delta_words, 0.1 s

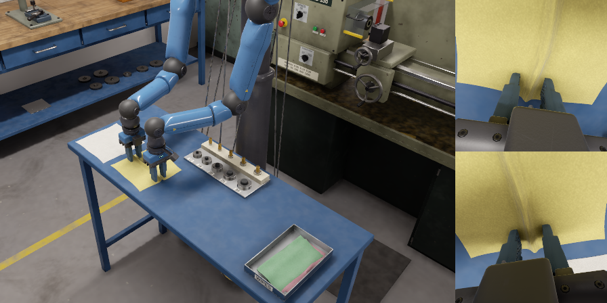R -349 1128 1480, 0 100 1, -73 0 -68, 31. L -236 1127 1358, 0 100 0, 73 0 69, 31. Base. Camera 1141, 2 59 80, 100 -3 0

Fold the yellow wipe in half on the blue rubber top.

R left 2 down 1 near 2 tipnear 1 close 6 L left 1 tipaway 0 close 5 B500500500
